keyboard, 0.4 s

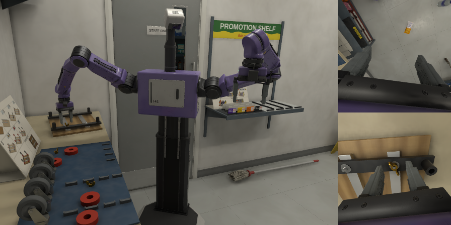R -646 473 1426, 0 100 0, -80 0 -60, 47. L 307 192 873, 0 100 0, 98 0 -21, 94. Base. Camera 550, 0 27 96, 100 -2 0

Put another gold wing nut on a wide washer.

R> d31 r16 s77 q3
